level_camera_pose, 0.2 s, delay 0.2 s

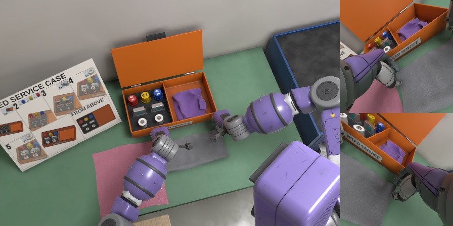R 157 1266 499, 3 99 -12, -26 12 96, 26, tips 15 26 124, 24 67 125, 6 68 125, -10 40 66. L -50 1267 440, 3 99 -11, 26 -12 -96, 26, tips 15 -26 124, 21 -67 125, 4 -67 125, -13 -68 122. Base. Camera 1300, -2 91 41, 100 3 0
R539816375503599488474512596026t500500500i500500500m500500500r500500500 L487817360503599489526488404026t500500500i500500500m500500500r500500500 B500500500

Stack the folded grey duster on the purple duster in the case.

R542811374502600493474507596026 L486811359502600493526493404026t500501500i500500501m500500501
